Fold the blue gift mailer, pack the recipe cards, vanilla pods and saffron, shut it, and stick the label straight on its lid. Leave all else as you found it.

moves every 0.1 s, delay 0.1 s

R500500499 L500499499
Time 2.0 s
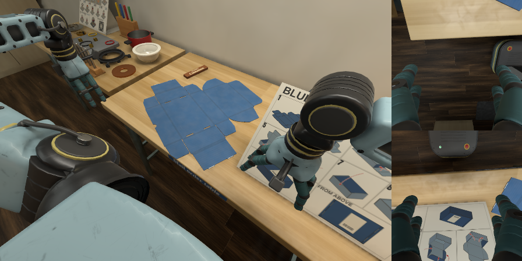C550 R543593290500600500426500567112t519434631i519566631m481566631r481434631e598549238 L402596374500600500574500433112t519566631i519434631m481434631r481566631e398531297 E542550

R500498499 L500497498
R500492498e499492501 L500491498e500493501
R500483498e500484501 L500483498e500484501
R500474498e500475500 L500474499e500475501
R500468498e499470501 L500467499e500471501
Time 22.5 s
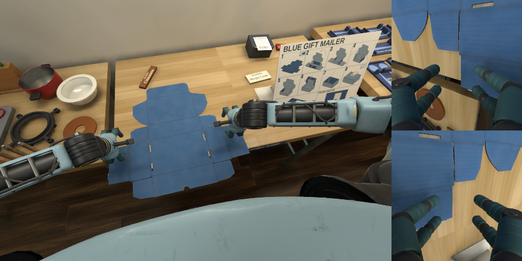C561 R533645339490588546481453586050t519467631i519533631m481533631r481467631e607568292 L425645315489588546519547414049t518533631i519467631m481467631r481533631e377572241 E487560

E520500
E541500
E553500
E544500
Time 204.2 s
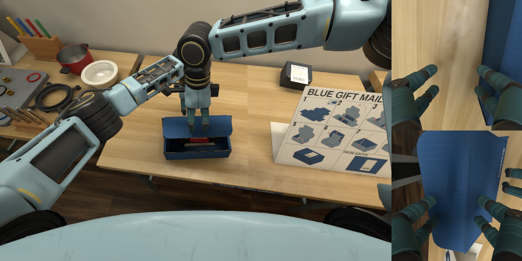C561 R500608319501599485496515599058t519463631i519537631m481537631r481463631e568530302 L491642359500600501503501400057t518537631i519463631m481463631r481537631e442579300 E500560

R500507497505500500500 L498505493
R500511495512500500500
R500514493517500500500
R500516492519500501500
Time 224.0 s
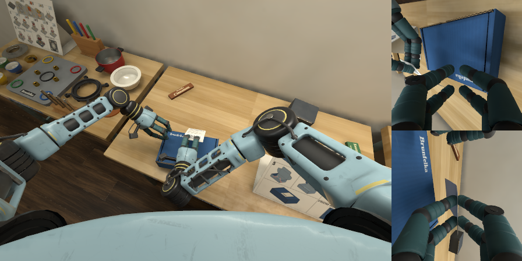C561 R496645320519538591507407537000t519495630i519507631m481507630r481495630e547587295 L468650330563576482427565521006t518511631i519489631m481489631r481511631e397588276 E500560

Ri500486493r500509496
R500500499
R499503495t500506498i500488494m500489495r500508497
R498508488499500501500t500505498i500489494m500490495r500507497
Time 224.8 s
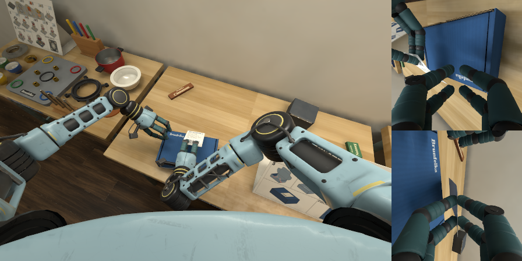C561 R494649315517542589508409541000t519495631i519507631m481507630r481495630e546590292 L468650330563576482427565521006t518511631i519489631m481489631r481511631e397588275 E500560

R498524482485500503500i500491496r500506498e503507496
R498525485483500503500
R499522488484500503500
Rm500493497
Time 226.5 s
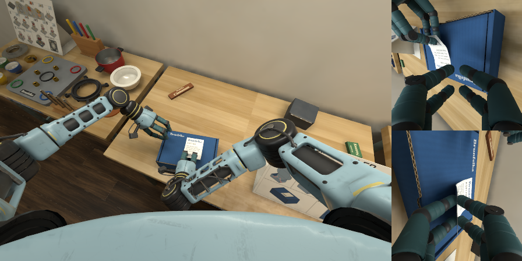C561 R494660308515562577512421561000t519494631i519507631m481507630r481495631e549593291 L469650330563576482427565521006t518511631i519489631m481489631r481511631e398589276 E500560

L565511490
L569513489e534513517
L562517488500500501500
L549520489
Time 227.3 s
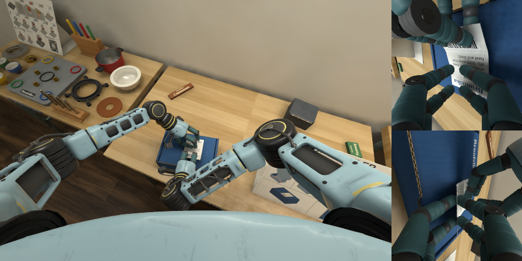C561 R493660308515562577512421561000t519494631i519507631m481507630r481495631e549593291 L498661325561577481426564521006t518511631i519489631m481489631r481511631e413596282 E500560

L502515498
hold
Lt500507503r500505503
Lt501509504r500508504
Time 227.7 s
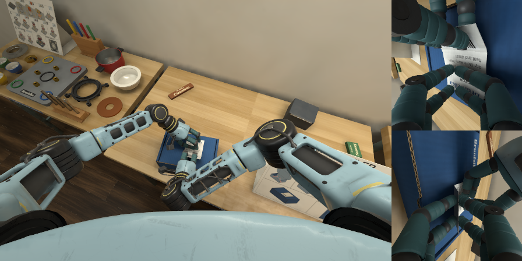C560 R494661308515562577512421561000t519494631i519507631m481507630r481494631e549593291 L498664325562577482426564521000t518504628i519489631m481489631r481505628e416597282 E500560

Lt501511505r500510505
Rt500505498i500492497r500507497 Lt500513505r500511505
Rt500503498i500496498m500497498r500503498 Lt500514506r500513506
Rt500500499i500500499m500501500r500501500 Lt500515506r500514506
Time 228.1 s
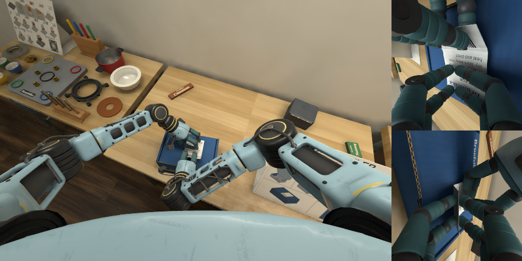C560 R494661308515562577512422561000t519494631i519507631m481507630r481494631e549593291 L498664325562577482426564521000t519505628i519489631m481489631r481505628e416597282 E500560

Rt500498500i500502500m500502500r500498500 Lt500517506r500515506
R501498498t500496500i500505500m500504500r500496500 Lt500517506r500516506
Rt500490499i500511500m500510500r500490499 Lt500518506r500517506
Rt500485499i500513500m500512501r500485499 Lt500518506r500518506
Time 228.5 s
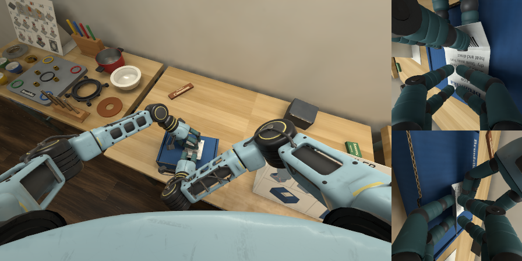C560 R494660308515562577512421561004t519489632i519509631m481510630r481490632e549593292 L498664325562577482426564521001t519506630i519489631m481489631r481506630e415597282 E500560

Rt500487498r500486498 Lt500519505r500518505
Rt500491498r500489498 Lt500520505r500519505
Rm500503500 Lr500520505
Ri500497499m500497499r500499499 Lt500521505r500520505
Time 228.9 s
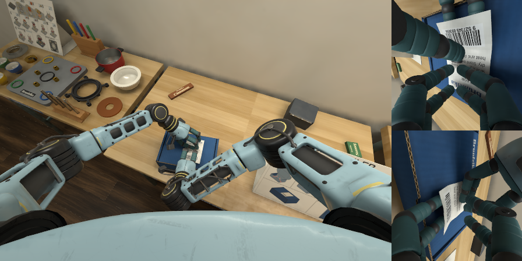C560 R494660309515561577512421560031t519474630i519521631m481520631r481475630e549593292 L498663325562577482426564521003t519508630i519489631m481489631r481507630e415597282 E500560

Rt500510498i500484495m500484494r500516496 Lr500521505
Rt500521494i500471486m500470486r500531489 Lt499522505r500521505
Rt500528489i500463477m500463476r500540479 Lr500521505
Rt500517493i500478486m500478486r500528485 Lt499522505r500522505
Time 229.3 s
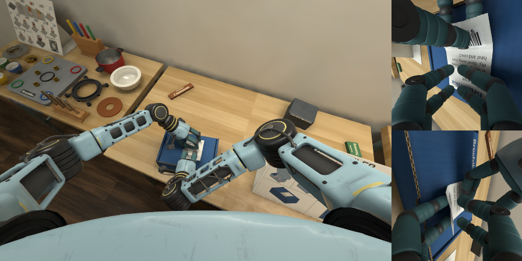C560 R494660309515561577512421560001t519485628i519502624m481502624r481488628e549593292 L499663325562576482426564521004t519509630i519489631m481489631r481508630e415597282 E500560

Rt500510497i500491497m500488495r500519491 Lt499523505
Rt500504500i500499502m500497501r500511497 Lr500523505
R500496497t500500501i500503503m500501502r500506498 Lt499523505r500523505
R500497497t500498501i500505503m500503502r500503499 Lt499523505r500523505
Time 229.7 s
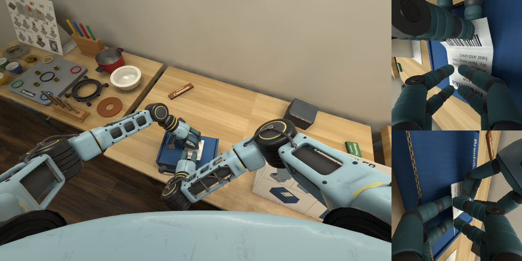C560 R494660309515562577512421560000t519487628i519501626m481502626r481489629e549593292 L499663326562576482427565521005t519510631i519489631m481489631r481509630e415597282 E500560

R500497495t500497501i500506503m500505502r500500499 Lt499523505r500523505
R499498491t500496501i500507503m500506502r500498500 Lt499524505r500524505
R498498487t500496501i500507502m500506502r500498500
R497498484i500506502m500505502r500499500
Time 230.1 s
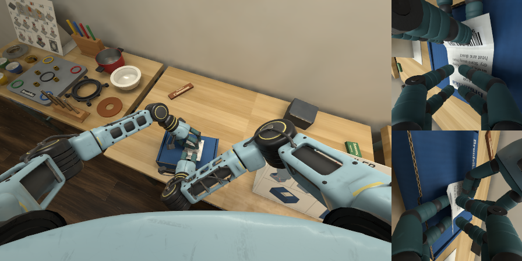C560 R493660308515561577512421560008t519483630i519507628m481506628r481485630e549593292 L499663325562576482427565521005t519510631i519489631m481489631r481509630e415597282 E500560

R497497482t500499500m500504502r500499500
R496496479i500503502m500504502 Lt499525505r500525506
R496496479r500500499
R496497479i500502501e492503497 Lr500525505
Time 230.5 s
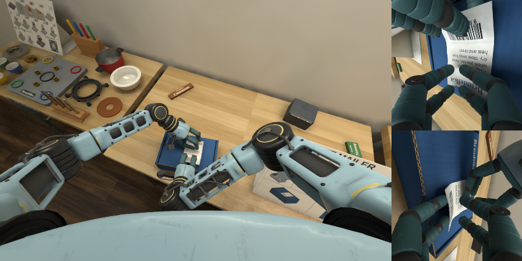C560 R493660304515561578512421560016t519480631i519512630m481511630r481481632e548594290 L498663325562577482426564521007t519511631i519489631m481489631r481510631e415597282 E500560

R497497483t500500499r500501499 Lt499523504r500525505
R497497486m500501500
Ri500501500 Lt498522504
Rt500501500
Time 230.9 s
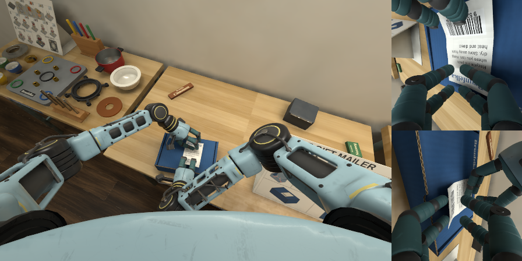C560 R492659301515561578512421560017t519480630i519513631m481512631r481480632e546595290 L498662325562577482426564521007t519512631i519489631m481489631r481510631e415597282 E500560

Rt500499500i500508500m500509500r500498499 Lr500525505
Rt500499501r500497500
Ri500506500 Lt498521504
hold
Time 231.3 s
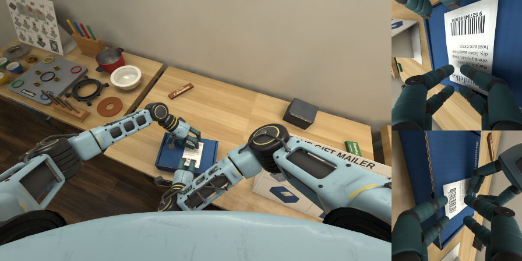C560 R492658300515562577512421560024t519479631i519520631m481519631r481480631e546595290 L499662326562576482426564521008t519512631i519489631m481489631r481511631e415597283 E500560

R501501502 Lt498520504
R501502503
R501502504
hold
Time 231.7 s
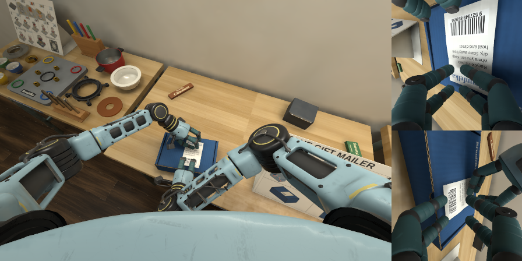C560 R492659300515562577512421560026t519479631i519521631m481521631r481479631e546595291 L499662326562576482427564521007t519512631i519489631m481489631r481511631e415597283 E500560

Lt498519504
hold
hold
R505496512494500501500t500505500i500495500m500494500r500505500
R509493522490500502500m500491500 Lt498518505
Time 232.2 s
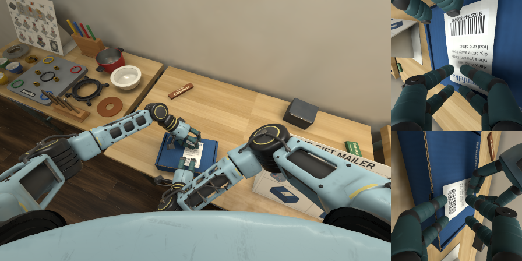C560 R492659300515562577512421560026t519479631i519521631m481521631r481479631e546595291 L499662326562576482427565521007t519512631i519489631m481489631r481511631e415597283 E500560

R510495530490500502500t500505500m500496500
R509501530t500505500i500495500m500496500r500505500
R507508526t500503499i500496499m500497499r500504499
R505511520499500500500t500511496i500484494m500484494r500516494
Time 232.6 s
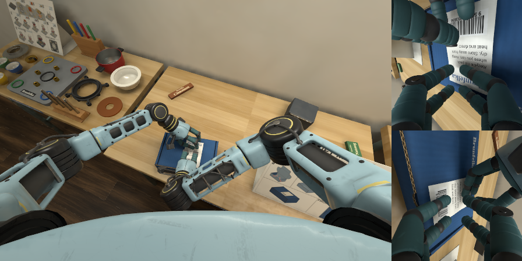C560 R494658307514569571514427567015t519485631i519516631m481515631r481484631e552591294 L498662326562576482427565521006t518511631i519489631m481489631r481511631e415597283 E500560

R503514514t500503499i500496499m500496499r500504499e500499500
R502515507t500509497i500487495m500488495r500513495
R500512499t500496502i500506503m500506503r500495503
R499507492m500505503 Lr500525506
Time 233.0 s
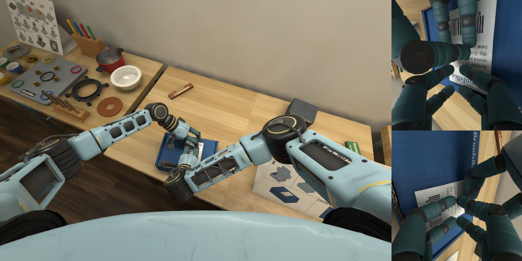C560 R495662312514569571514428568000t519493629i519506628m481507628r481494628e553592294 L498663326562576482427565522006t518511631i519489631m481489631r481511631e415597283 E500560

R498503488 Lt498518504
R498502485t500495502r500495502
R498502485 Lr500526505
R498500485t500495502r500495501 L500510499
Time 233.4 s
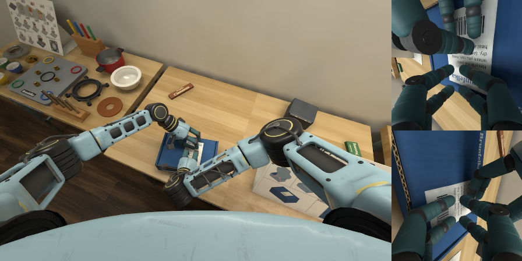C560 R494663308514569571514428568006t519490630i519512631m481512631r481491630e552593293 L498663326562576482427565521006t518511631i519489631m481489631r481510631e415597283 E500560

R499490489r500495501 L499504499t499519504
R500480493t500495502r500495501e500494505 L498496499
R500480497r500498501 L496489499r500526505
R500487498t500501499r500501500 L494484499
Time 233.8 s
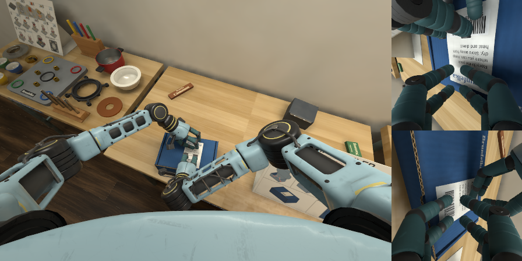C560 R493661305514569571514428568011t519486632i519512631m481512631r481486631e551593292 L498662325562576482427565521009t518514632i519489631m481489631r481513632e414597282 E500560

Rt500502499 L494487499t500510502r500518502
Rt500502499 Lt501503501r500511501
R500499498 Lt501488496i500504498m500505498r500485496
Lt501480494i500510496m500510496r500472492
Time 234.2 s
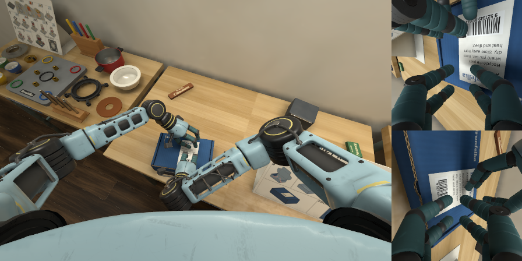C561 R494657303514570571514428568010t519487631i519512631m481512631r481487631e552592292 L497658324562577482426564521023t518528635i519489631m481489631r481530636e412595281 E500560

Lt501478492i500515493m500515493r500466488
Lt500483493i500516492m500516492r500472487
L501500499t500501501i500493503m500493502r500502500
Lm500493503
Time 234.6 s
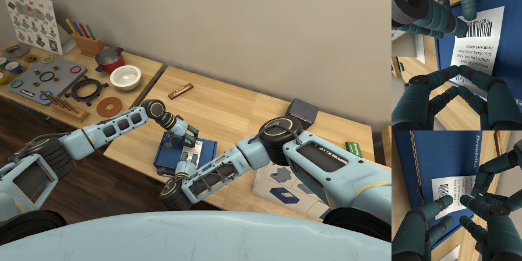C561 R494657303514569571514428568009t519487631i519512631m481512631r481487631e551592292 L497657324561577482426564521000t519508629i519497628m481496628r481507630e411595281 E500560

R500500497 L502501499
Lr500503501
hold
Lm500499500r500502501
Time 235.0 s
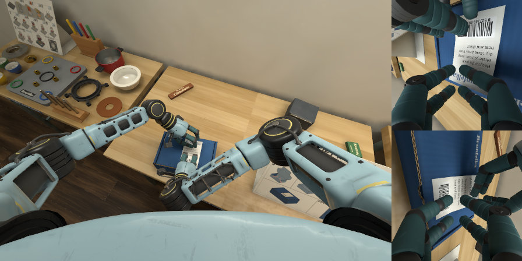C561 R493657303514569571514428568009t519487631i519512631m481512631r481487631e551592292 L497658324561577482426564521005t518511631i519490631m481490631r481510630e412595281 E500560

Lr500502501
hold
Lr500502501
hold
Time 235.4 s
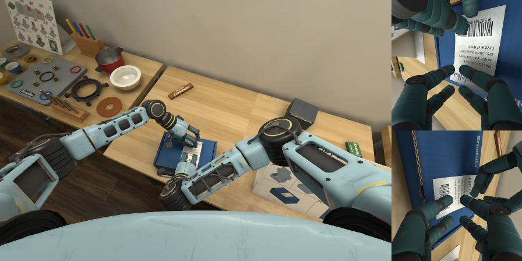C561 R493657303514569571514428568009t519487631i519512631m481512631r481487631e551592292 L497658324562577482426564521005t518511631i519490631m481489631r481511631e412596281 E500560

R500500500
R500502507500501500500
R499505515500502500500
R498508519500503500500
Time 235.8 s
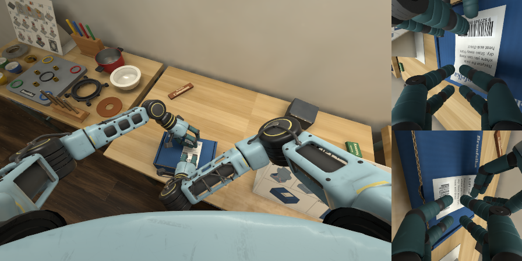C561 R493658304514569571514428568009t519487631i519512631m481512631r481487631e551592292 L497658324562577482426564521005t518511631i519490631m481489631r481512632e412596281 E500560

R498511518
R499513512
R501514507
R501510502 Lr500500499
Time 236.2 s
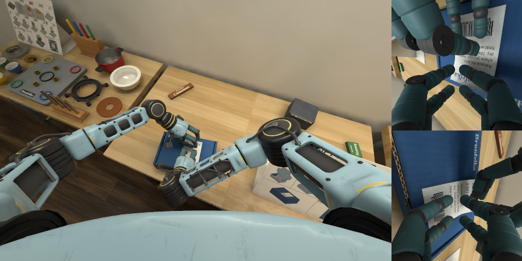C561 R493661309516569570515428568009t519487631i519513631m481512631r481487631e550592292 L497658324562577482426564521005t518511631i519490631m481489631r481512632e412595281 E500560

L501499500
R501503499 L502500505
R501502500 L503500511
L504500515
